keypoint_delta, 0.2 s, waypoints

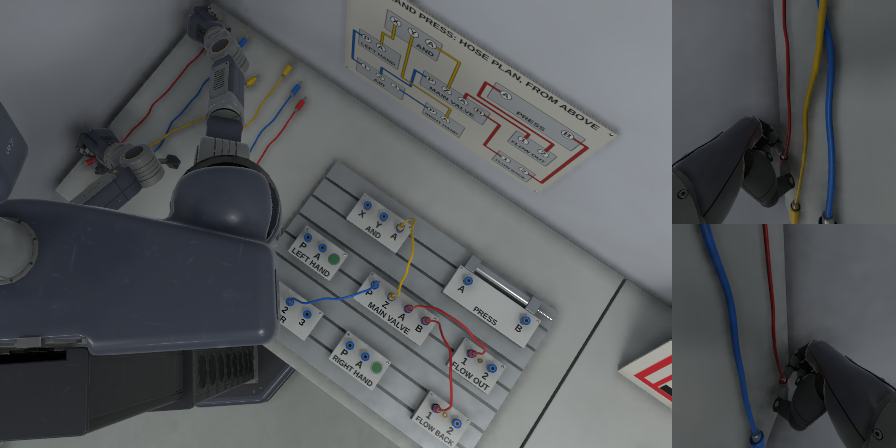R -281 1254 741, 24 70 68, -94 0 33, 2, tips 17 34 106, 18 58 107, 7 45 62, -10 42 56, -22 42 51. L -550 1254 403, -68 70 -24, 33 0 -94, 3, tips 17 -34 106, 18 -58 107, 7 -45 63, -11 -43 56, -22 -42 51. Base. Camera 1237, 0 98 20, 100 0 0

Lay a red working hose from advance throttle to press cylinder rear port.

R497476494495501501504501498t501507496i501494497m500499501r500500500l500500500 L503483501499501504502501496t501493496i501507497m500501500r500500500l500500500 B500500500
